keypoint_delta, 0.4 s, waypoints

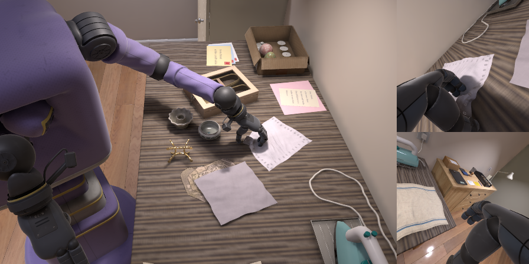R -222 558 230, 0 100 0, 55 0 -84, 83, tips 17 -11 104, 26 92 107, 7 92 107. L 174 825 729, -3 100 0, -100 -3 4, 56, tips 17 -7 106, 26 -79 107, 7 -79 107. Camera 841, 0 73 68, 100 0 0

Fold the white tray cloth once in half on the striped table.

R500500500500500500500500500 L496502500488500500507502500t500505500i500496500m500496500
